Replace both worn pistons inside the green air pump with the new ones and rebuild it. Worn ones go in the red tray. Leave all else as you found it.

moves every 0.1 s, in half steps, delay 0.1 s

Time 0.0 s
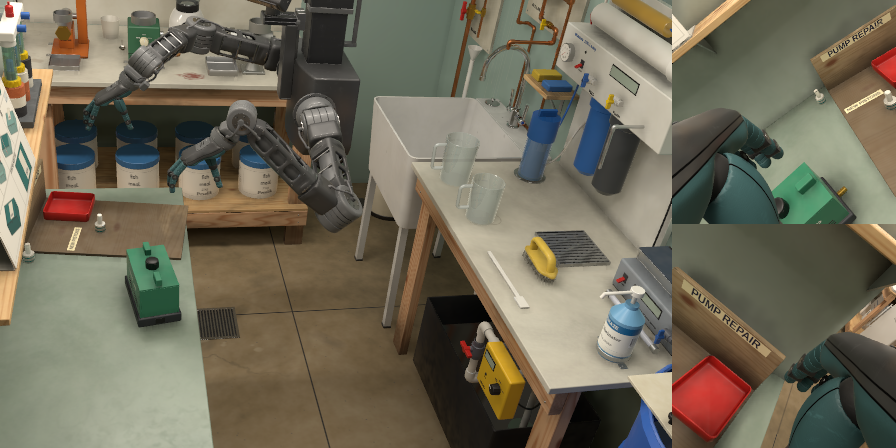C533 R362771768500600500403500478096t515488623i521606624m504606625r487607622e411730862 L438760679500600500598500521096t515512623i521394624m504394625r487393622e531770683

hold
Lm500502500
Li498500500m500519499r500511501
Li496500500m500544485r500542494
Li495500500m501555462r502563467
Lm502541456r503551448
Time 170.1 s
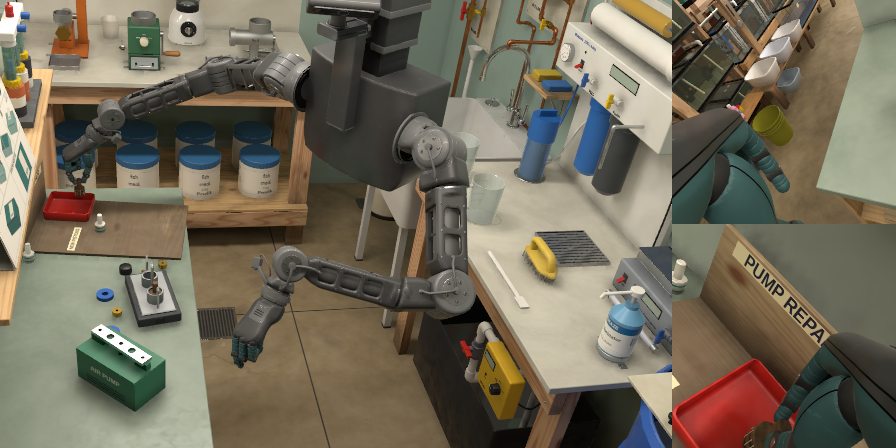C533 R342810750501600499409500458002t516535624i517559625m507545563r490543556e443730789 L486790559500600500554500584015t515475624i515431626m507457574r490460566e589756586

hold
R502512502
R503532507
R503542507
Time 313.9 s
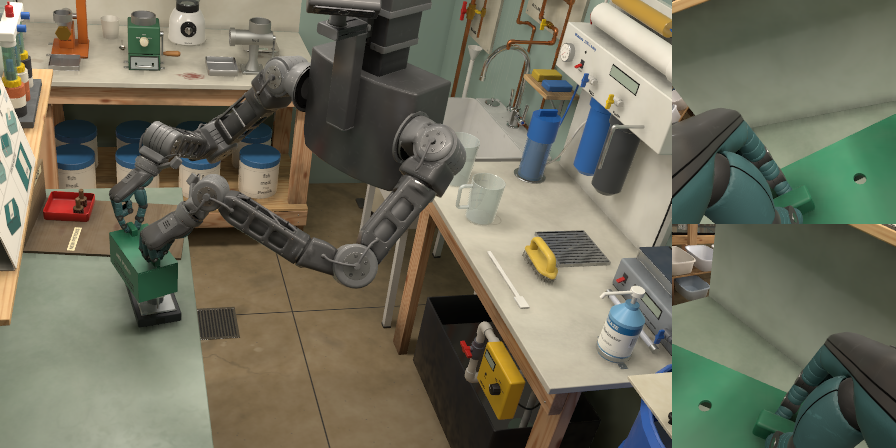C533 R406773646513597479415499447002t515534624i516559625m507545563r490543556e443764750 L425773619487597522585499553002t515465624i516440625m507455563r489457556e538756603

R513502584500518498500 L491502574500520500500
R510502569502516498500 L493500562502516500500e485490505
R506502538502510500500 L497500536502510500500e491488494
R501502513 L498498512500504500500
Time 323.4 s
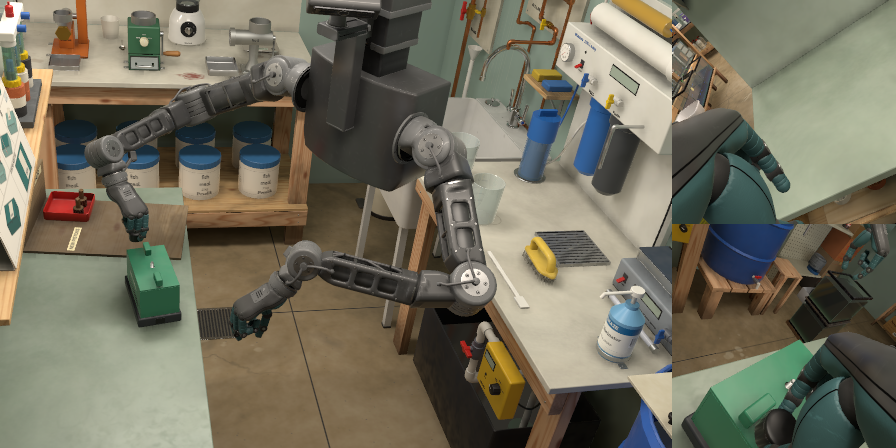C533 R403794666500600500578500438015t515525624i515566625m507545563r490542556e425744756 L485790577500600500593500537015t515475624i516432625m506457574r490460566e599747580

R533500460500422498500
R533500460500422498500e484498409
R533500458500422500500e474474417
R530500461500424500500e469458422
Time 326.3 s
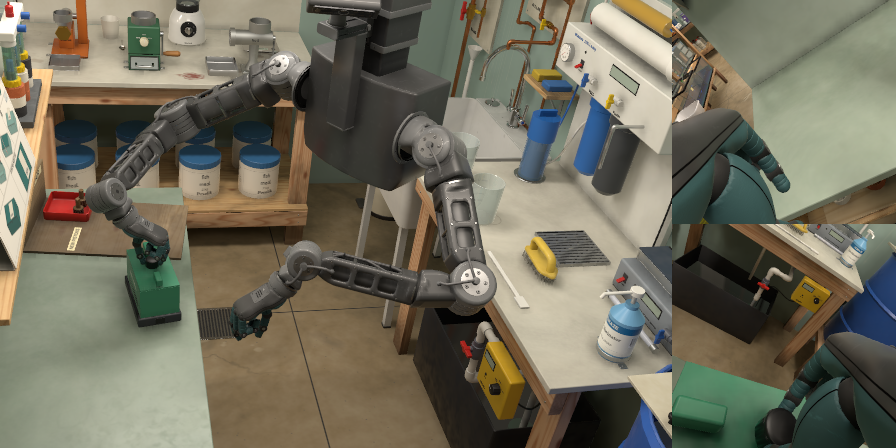C533 R417801650499600501600501499015t515525624i516566625m507545563r490543556e419742727 L485790577500600500593500537015t515475624i516432625m506457574r490460566e599746580

R498504500500606502500t501514497i501486496
R498502500498606502500
R498502500498604502500
R496502501498602502500t502514497
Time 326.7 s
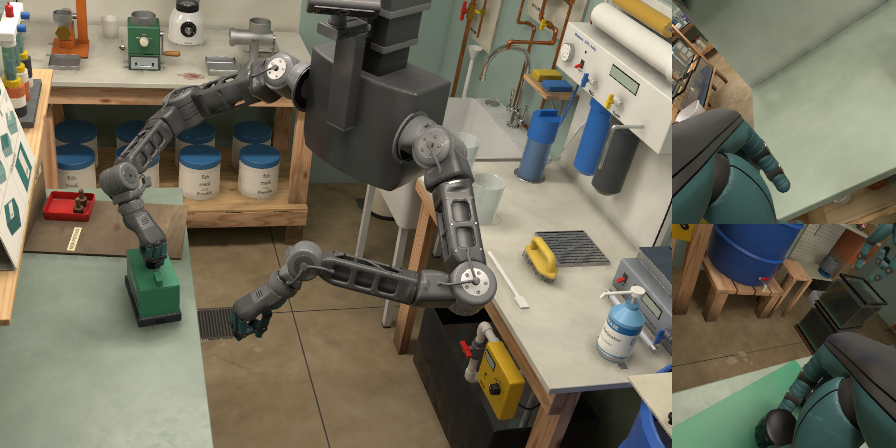C533 R417801650499600502571502430016t514525624i515566625m507545563r490543556e420740747 L485790577500600500593500537015t515475624i516432625m506457574r490460566e599746580

R498502502498596502500i502487497
R498502500498588502500e519496547
R500502500498584502500e538534534
R502502500500588502500e558570524
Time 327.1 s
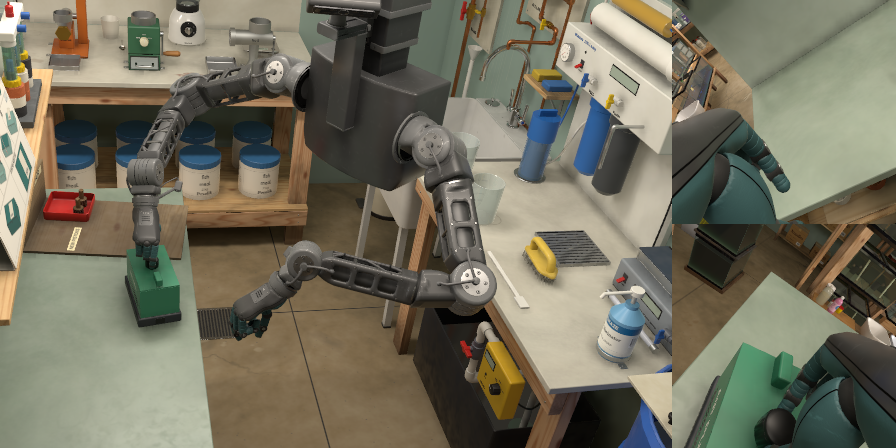C533 R416801650500600502511502401016t515525624i516566625m507545563r490543556e423736760 L485790577500600500593500537015t515475624i516432625m506457574r490460566e599746580

R500502500500594502500e563582509
R500502502500600502500
R500502502499604504500
R500502502499606504500
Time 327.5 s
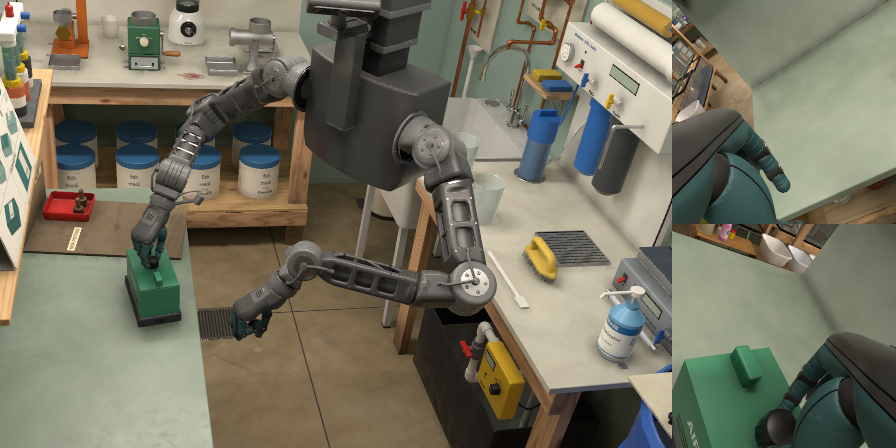C533 R416801650500600502445501417016t514525624i516566625m507545563r490543556e435751762 L485790577500600500593500537015t515475624i516432625m506457574r490460566e599747580

R500502502499606504500
R500502502500606502500
R502502502502598502500
R502502502502560502500
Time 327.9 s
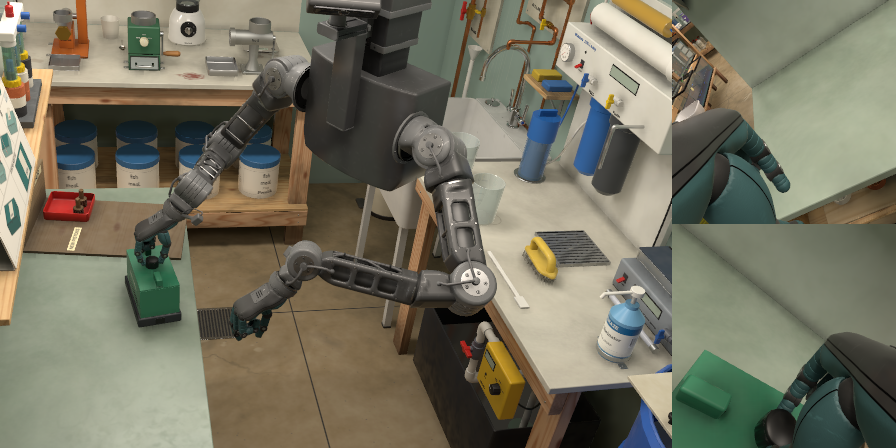C533 R416802650500600500402501478016t514525624i516566625m507545563r490543556e448769749 L485790577500600500593500537015t515475624i516432625m506457574r490460566e599747580

R502502502502522502500
Rt504513497
hold
Rt502509498i501490498
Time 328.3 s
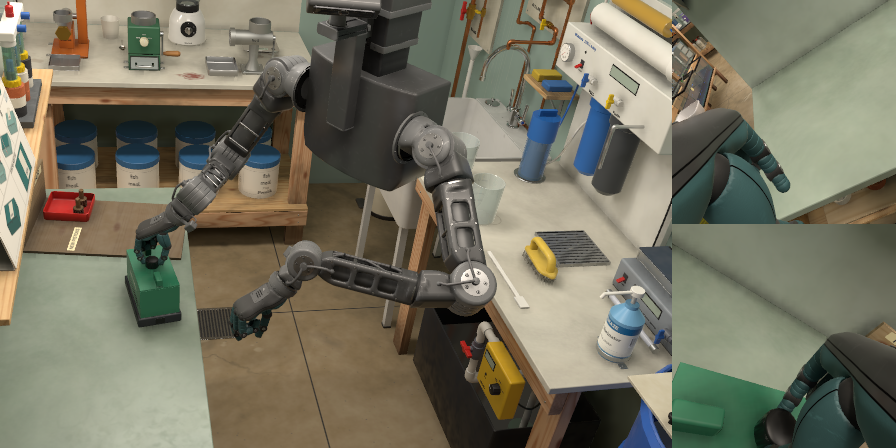C533 R416802651499600501400499496016t515525624i516567625m507545563r490543556e452773741 L485790577500600500593500537015t515475624i516432625m506457574r490460566e599747580

R500502500498498498500t500503499i500497499
R500502500498488498500t499499500i500501500
R500502500498450498500t499497500i500503500e473472554
R500502500498414498500t499496500i500503500
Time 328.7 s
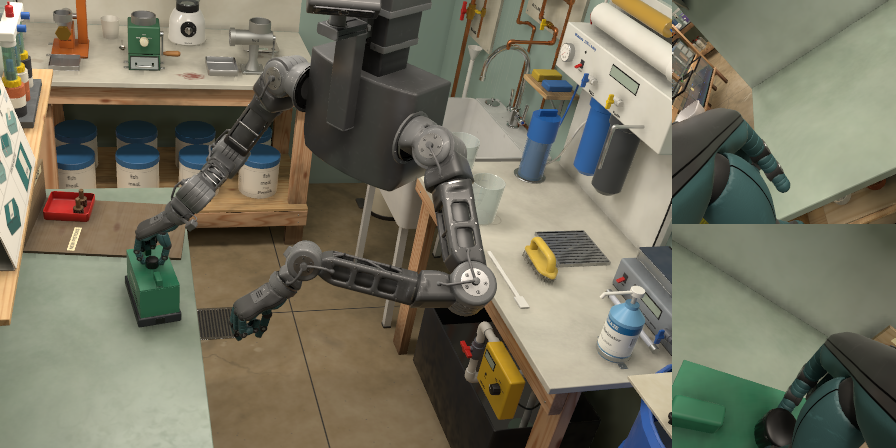C533 R416802650501600501401501488018t515524624i516568626m507545563r490543556e452772742 L485790576500600500593500537015t515475624i516432625m506457574r490460566e599747580

R500500502498400500500
R500498500498396500500t500499500i500502500m500499502r500499502
R502498498498394498500m500499505r500498504
R498496500498396498500i500501500
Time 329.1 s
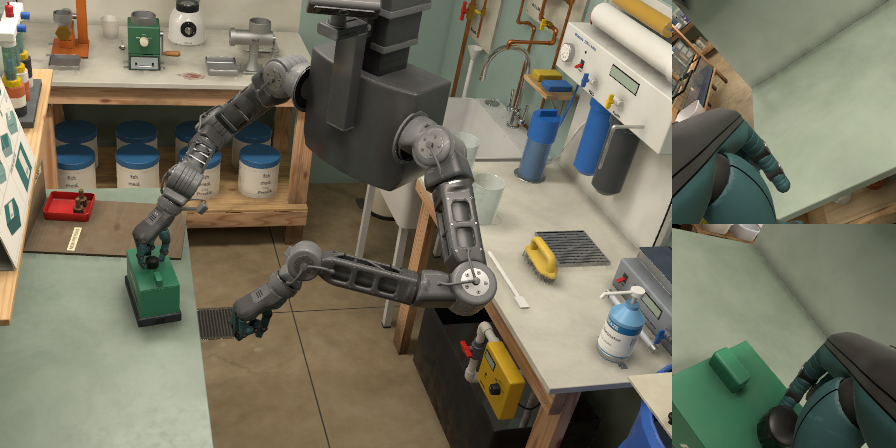C533 R416802651500600501435501424022t514521624i516571626m507544564r490543557e441759759 L485790577500600500593500537015t515475624i516432625m506457574r490460566e599746580

R498496498498404498500m500500506r500499505e435412519
R500498498496410497500m499500506r500499505e433412498
R498498500496414497500i499500500e440422484
R493498503498420500500m500500503r500499503e457450473
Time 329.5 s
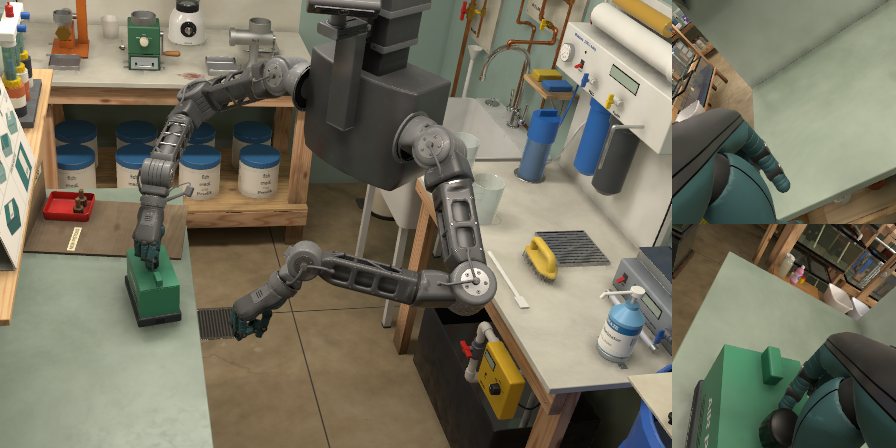C533 R417802650500600501500501400022t515521624i516572626m506544571r490541563e427741763 L485790577500600500593500537015t515475624i516432625m506457574r490460566e599746580

R496498501498420500500m500500502r500500502
R500500500500412498500
R500498498500404498500
R500498498498398498500
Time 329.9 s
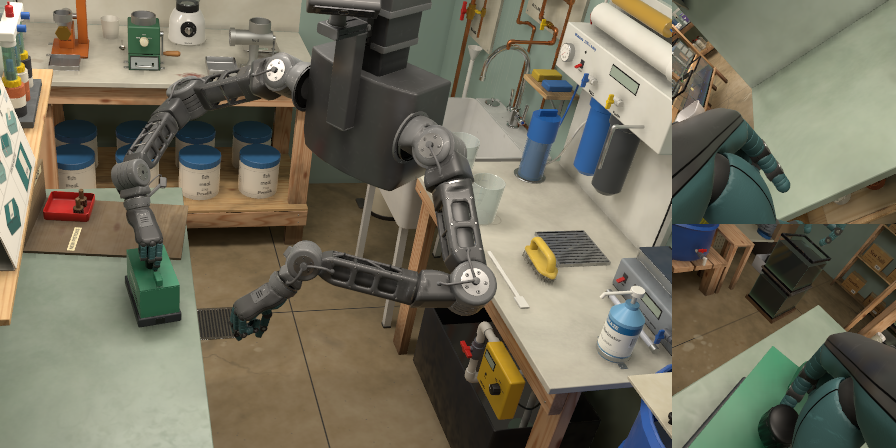C533 R416802651500600501559500419022t515521624i515573626m506544574r490540566e421737755 L485790577500600500593500537015t515475624i516432625m506457574r490460566e599746580

R500500498498396498500
R500500498500396500500
R500500500500396500500e485494405
R500500502500396500500
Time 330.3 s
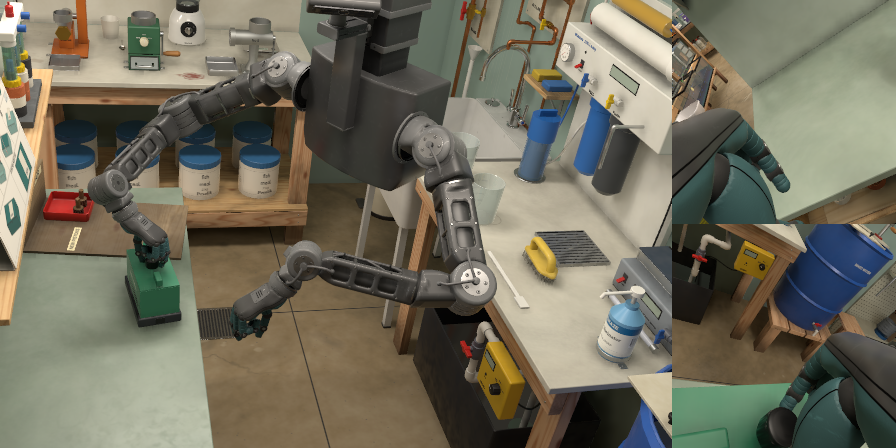C533 R417802650501600499598499483022t515521624i515573626m506544574r490540566e419742737 L485790577500600500593500537015t515475624i516432625m506457574r490460566e599746580

R498498500502402502500
R500500498502438502500
hold
R497502504
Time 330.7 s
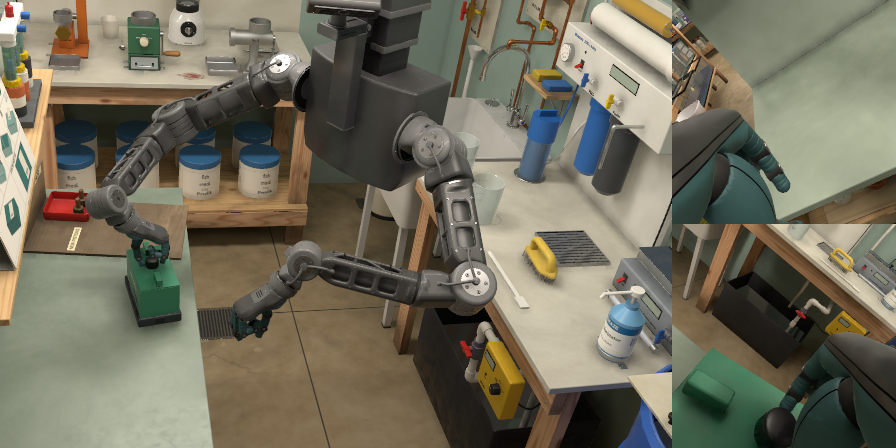C533 R417801650501600500593499538022t515521624i515573626m506544574r490540566e418740721 L485790576500600500593500537015t515475624i516432625m506457574r490460566e599746580

R498502502500500500500
hold
R500500500
Rt500505500i500494500
hold
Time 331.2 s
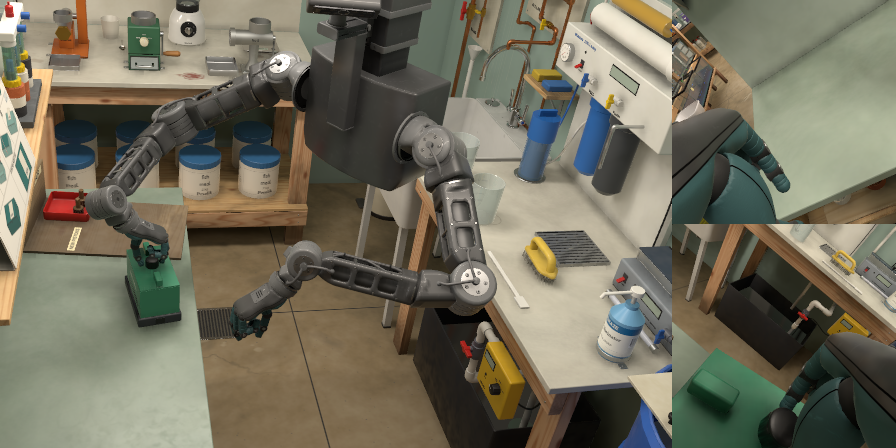C533 R416802651501600500592499538022t515521624i515573626m506544574r490540566e418740721 L485790577500600500593500537015t515475624i516432625m506457574r490460566e599746580

R500500500500504500500i500494500
Rt500504500i500499499
R500500500500510500500t501504499i501493498
R500502500500546502500t501509498i501488497m500500497r500500497
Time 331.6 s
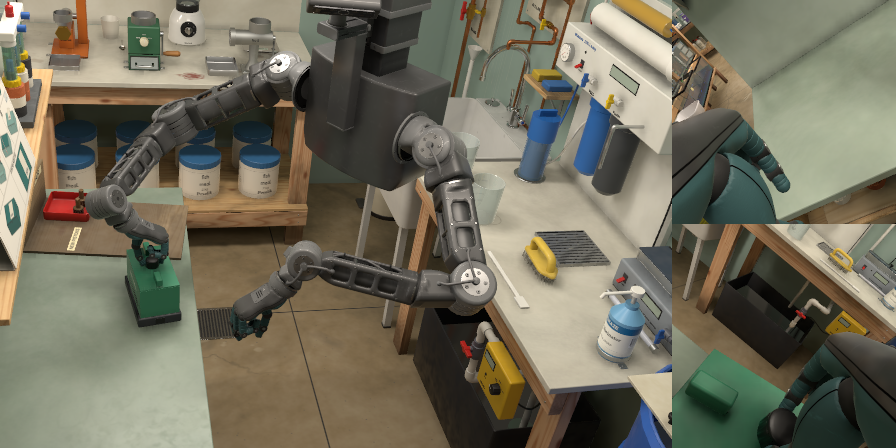C533 R416801650501600500593499537017t515525624i515569626m506544574r490540566e418740721 L485790577500600500593500537015t515475624i516432625m506457574r490460566e599746580

R500502500502582502500t501513497i502483496e499502565
R500500500502600500500t502513497m500500497r500500497
R498500500500604500500m500500497r500500497
R498500500498604502500i502486496m500500497
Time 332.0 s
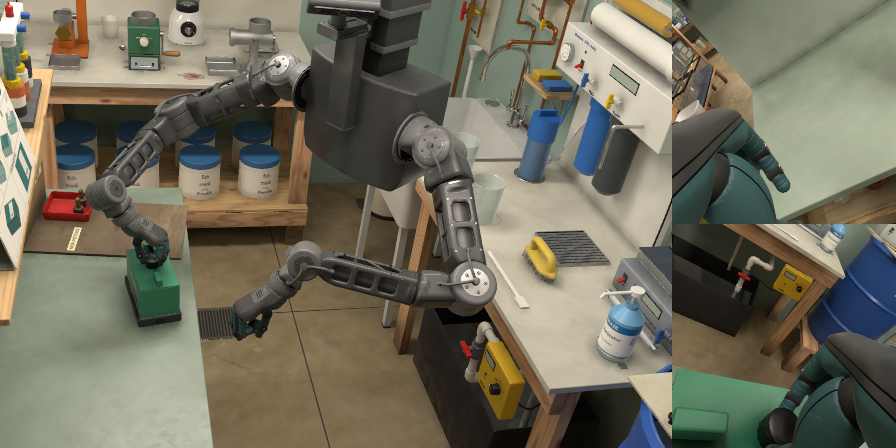C533 R417802650500600501599500487014t514526624i515567625m506544571r490540563e418741733 L485790577500600500593500537015t515475624i516432625m506457574r490460566e599747580

R498500500500604502500m500500497r500500497
R498500500500600500500m500500497r500501497e509470584
R496500501498596500500
R498500502498590502500m500500497r500501497
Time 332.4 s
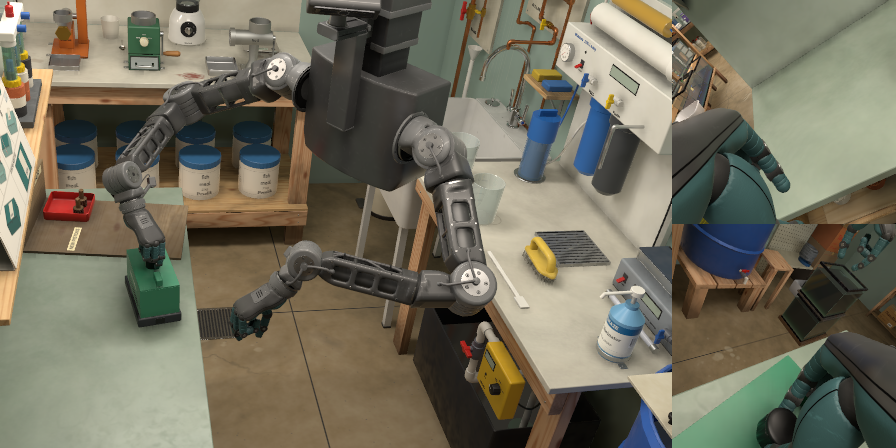C533 R417802650501600501563500422015t515526624i515567625m506544567r490541559e420737752 L485790577500600500593500537015t515475624i516432625m506457574r490460566e599747580

R498500500500584502500e513486546
R500500500500582502500e526516534
R500500500500582502500m500501498r500501499e543552527
R500500500500582500500e556578514
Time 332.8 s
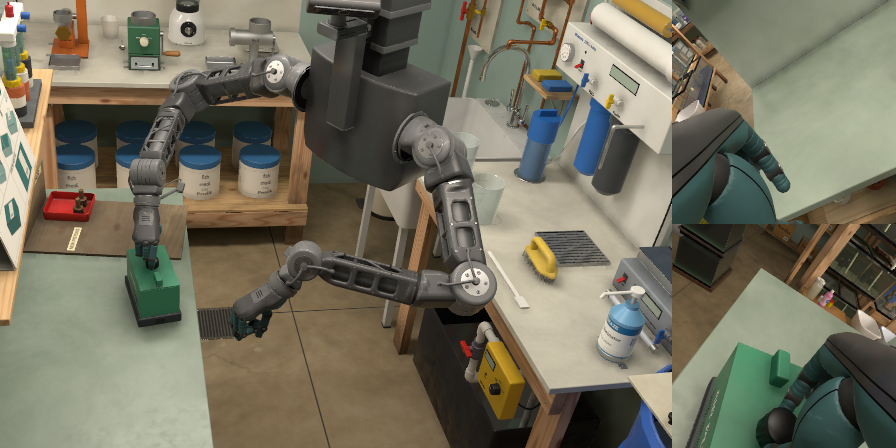C533 R416802650501600501504501400015t515526624i515567625m506544564r490542556e423735762 L485790577500600500593500537015t515475624i516432625m506457574r490460566e599746580

R498500500500590500500
R498500500502598502500
R498498500502604502500
R498498500502604502500
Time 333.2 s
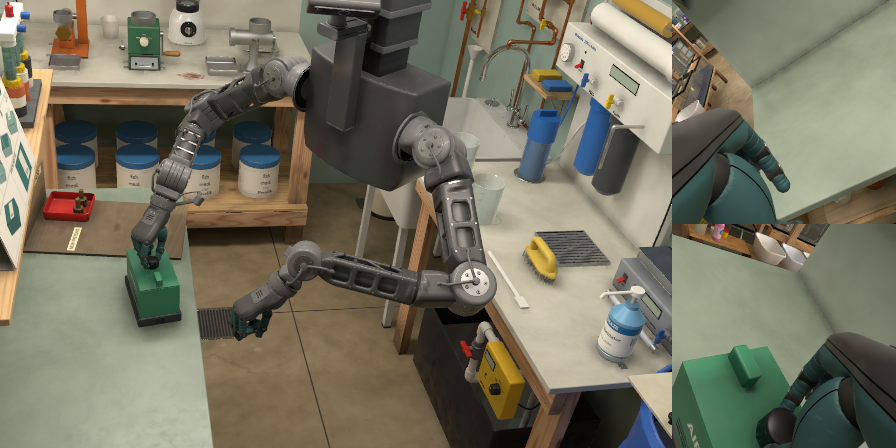C533 R416802650501600500442501418015t515526624i515567625m506545563r490543556e434751762 L485790577500600500593500537015t515475624i516432625m506457574r490460566e599747580

R498498500502604502500
R498498500502602502500
R500498500502574502500
R500498500502532502500
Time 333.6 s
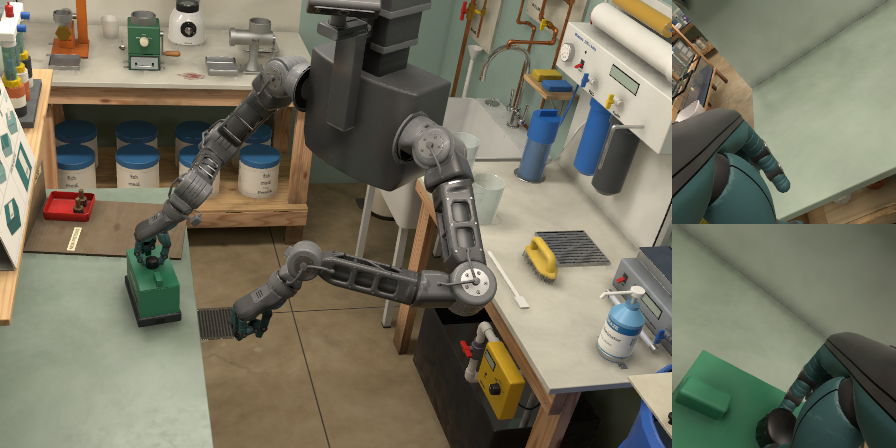C533 R416802650501600500402501482015t515525624i515567625m506545563r490543556e447768746 L485790577500600500593500537015t515475624i516432625m506457574r490460566e599747580

hold
hold
R500498500500498500500i502488497
R500498500500490500500t501506499i501495499
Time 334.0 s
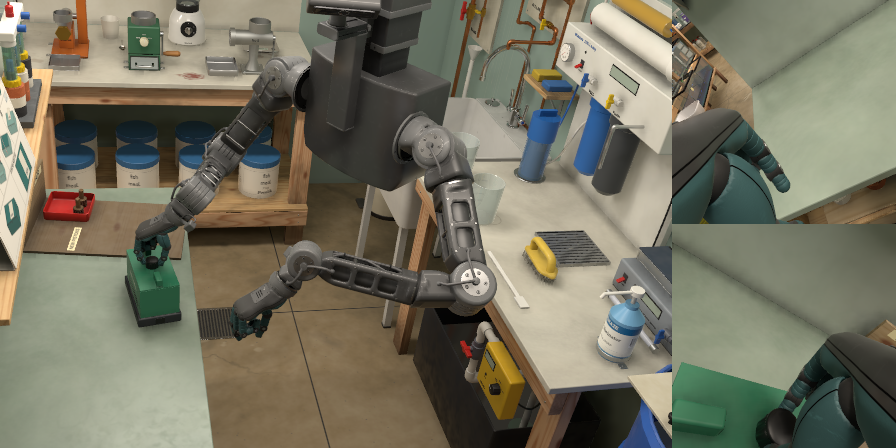C533 R416802650501600500400501496015t515525624i515567625m506545563r490543556e449771742 L485790577500600500593500537015t515475624i516432625m506457574r490460566e599747580

R498498500500454500500t500499500i500501500
R498500500500416500500t500497500i500502500
R500500500500400498500t500497500i500503500
R500500500498396498500e441416578
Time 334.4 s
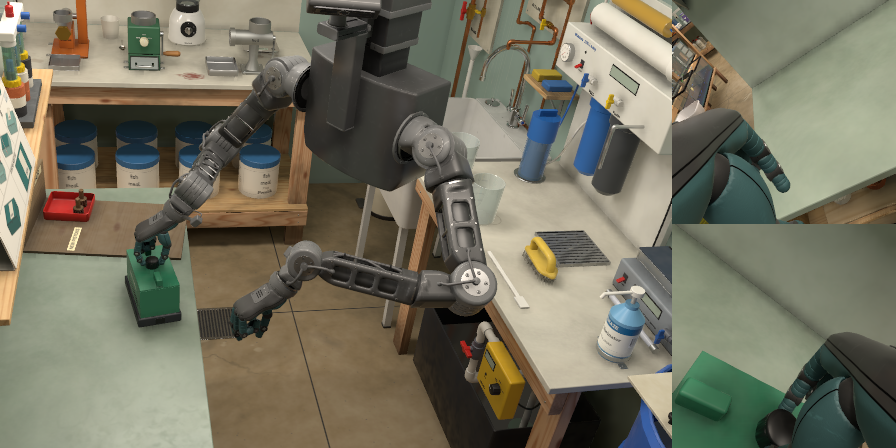C533 R416802650500600501407500464019t516523625i515568625m506545563r490543556e444766750 L485790577500600500593500537015t515475624i516432625m506457574r490460566e599747580

R502500500498394498500t499499500
R500500502498396498500i500501500m500499502r500499502
R500498498496404497500i500501500m500499506r500499505e441412518
R500498500496412497500i500501500r500498506e439412500
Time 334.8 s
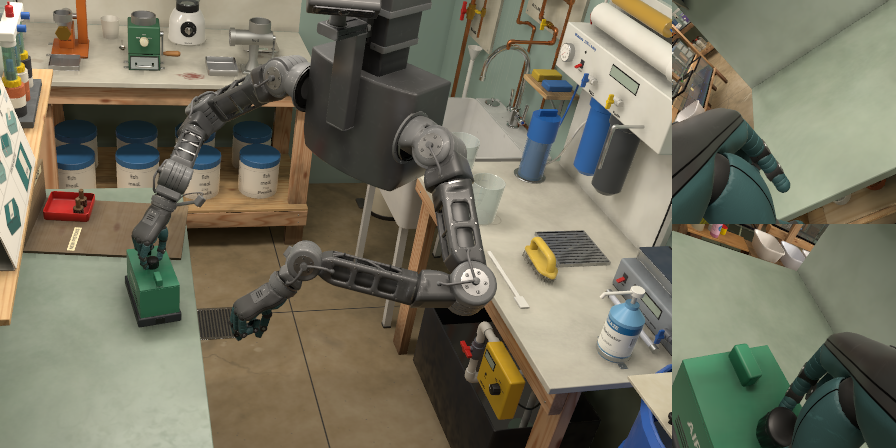C533 R416802650500600501458501409021t515521624i515571625m506545563r490542556e432748763 L485790577500600500593500537015t515475624i516432625m506457574r490460566e599747580

R498500502498418498500m500500506r500498506e444424482
R495502503500420498500m500500506r500499505e459450471
R496500501500420498500
R500500500498414498500r500500502
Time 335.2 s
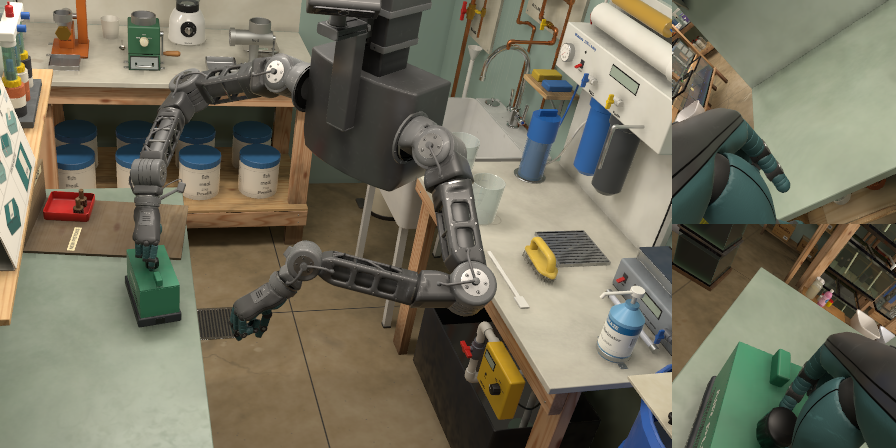C533 R416802650500600501519501402022t515521624i515572625m506544571r490540564e421733760 L485790577500600500593500537015t515475624i516432625m506457574r490460566e599747580

R502500498498406498500
R500500498500400498500m500500501r500500501
R500500500500396500500
R502500500500396500500
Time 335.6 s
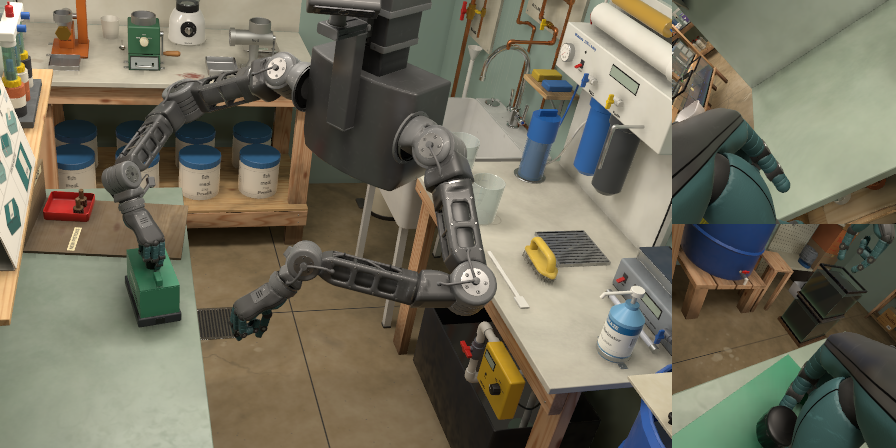C533 R416802650501600500577500436022t515521624i515572625m506544574r490540566e419738748 L485790577500600500593500537015t515475624i516432625m506457574r490460566e599746580

R500500500500396500500e489504404
R498500500500394500500
R498500500500398500500
R500500500502430500500
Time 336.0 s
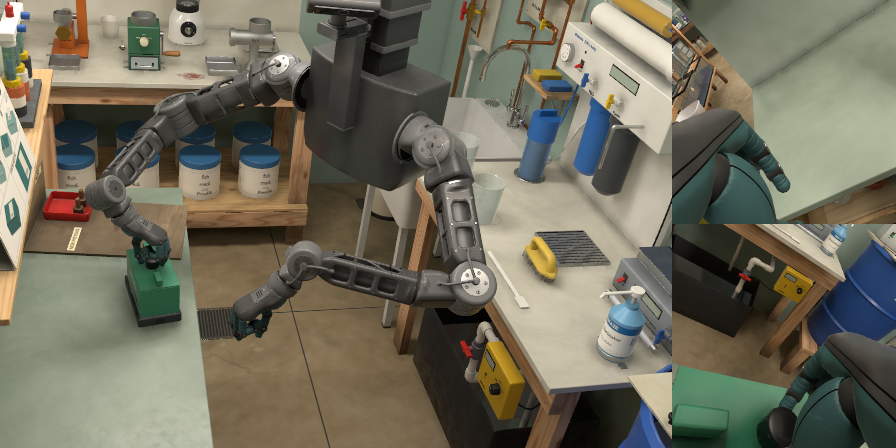C533 R416802650501600499600499508022t515521624i515572625m506543574r490540566e417739728 L485790577500600500593500537015t515475624i516432625m506457574r490460566e599746580

hold
R499502504502494502500
R500502502
Rt500504500i500497500
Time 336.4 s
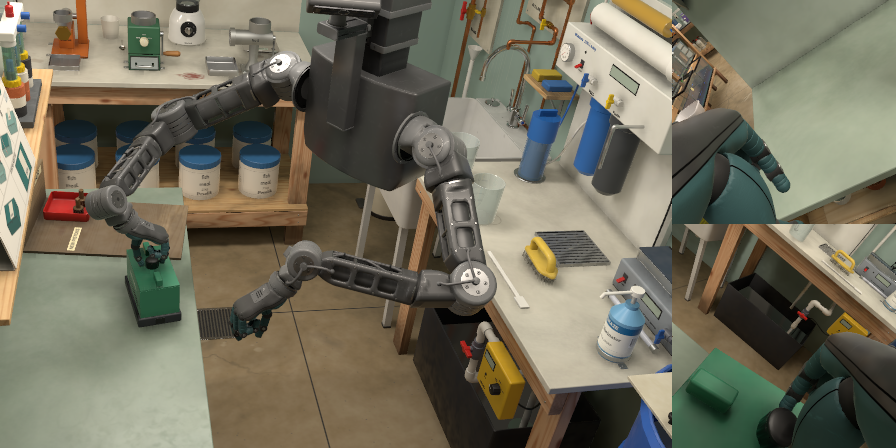C533 R416802651501600500592499538022t515521624i515572625m506543574r490540566e418739721 L485790577500600500593500537015t515475624i516432625m506457574r490460566e599746580

R500500500500502500500t500506500i500495500
R500500500500504500500
R500502500500504500500t500501500i500499500
R500502500500506500500t501506498i501494498m500500499r500500499
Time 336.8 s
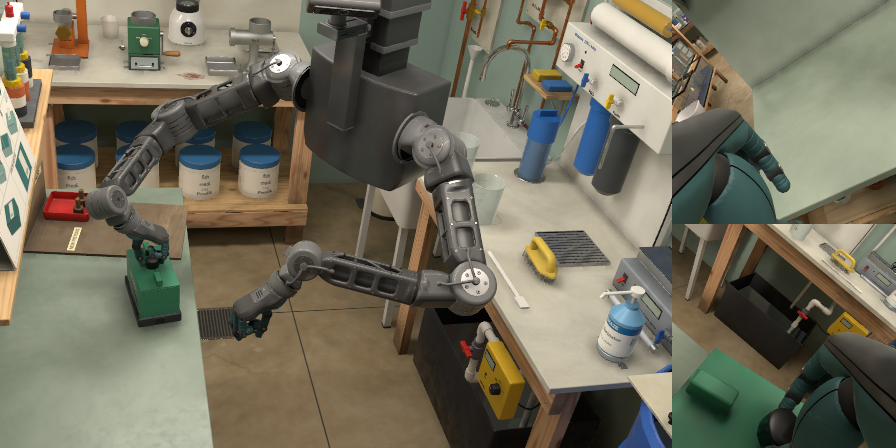C533 R416802650501600500593499537017t515524625i515570626m507543574r490540566e418739721 L485790577500600500593500537015t515475624i516432625m506457574r490460566e599746580

R500502500500538500500t501511497i501488497m500500497r500500497
R500502500502578502500t501514496i501486496
R500500502502598500500i501487497m500500497r500500497e499498582
R500500500500602500500m500500497r500500497
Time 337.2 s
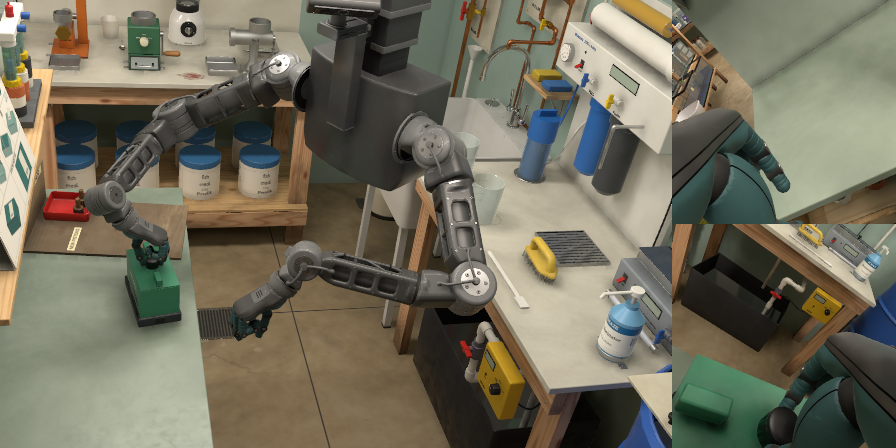C533 R416802650500600500600500509015t514526624i515568625m507544572r490540564e418740728 L485790577500600500593500537015t515475624i516432625m506457574r490460566e599746580

R498500500500604502500t503513497m500500497
R498500500500604502500m500500497r500500497
R498500500498600502500m500500497r500501497
R498500500498598502500
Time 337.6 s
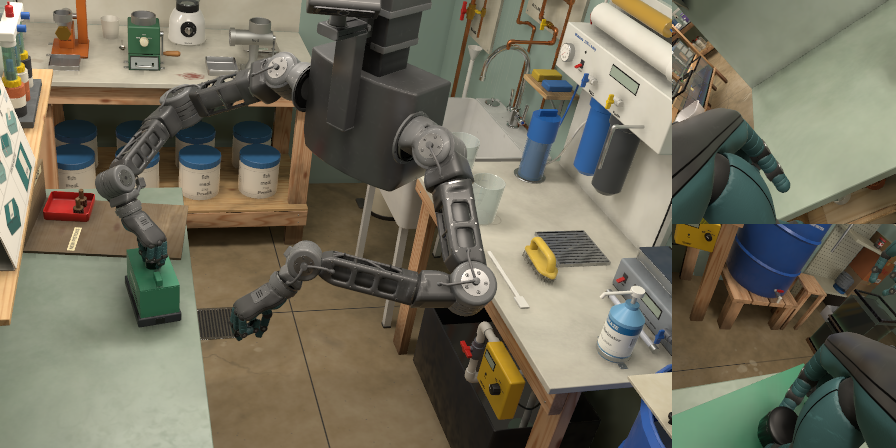C533 R416802650500600501578501438015t514526624i515568625m507544568r490540560e419738747 L485790577500600500593500537015t515475624i516432625m506457574r490460566e599747580

R498500500500592502500m500500497r500501498
R498500500500584500500e513484546
R500500500498580500500m500501497r500501498e525514536
R500500498500580502500e539546529
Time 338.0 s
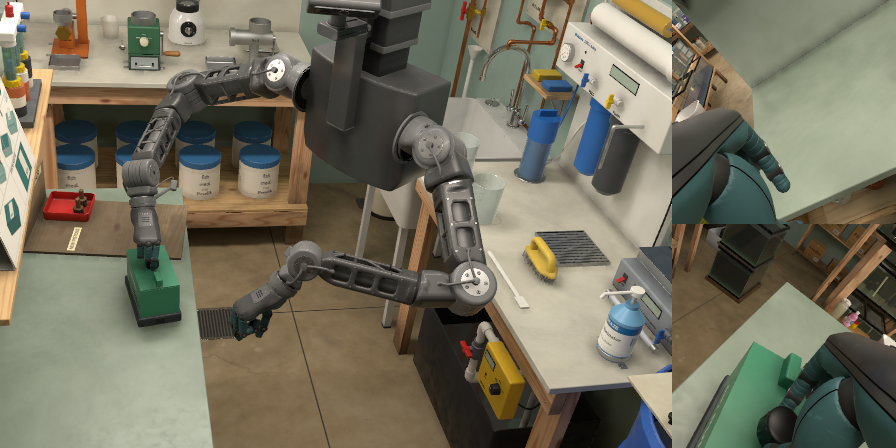C533 R416802650501600501529501404015t515526624i515568625m507544565r490541558e421733760 L485790577500600500593500537015t515475624i516432625m506457574r490460566e599746580

R500498498500582502500e556578516
R498500498500588502500e569594502
R498500500500598502500
R498500500502604502500
